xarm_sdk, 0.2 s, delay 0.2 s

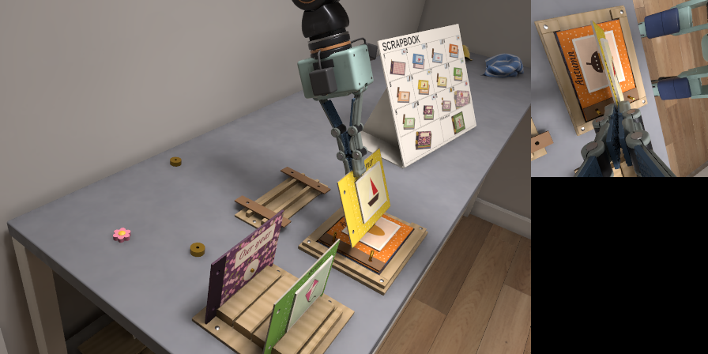R 453 -27 161, -43 0 -90, -90 0 43, 1. Camera 223 599 519, 45 -72 -53, -80 -59 11
arm.set_servo_cartesian([452.9, -27.3, 160.7, 154.2, 0.2, -89.8])
arm.set_gripper_position(4)

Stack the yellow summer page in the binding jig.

arm.set_servo_cartesian([446.0, -67.4, 134.8, 137.6, 0.0, -89.4])
arm.set_gripper_position(0)
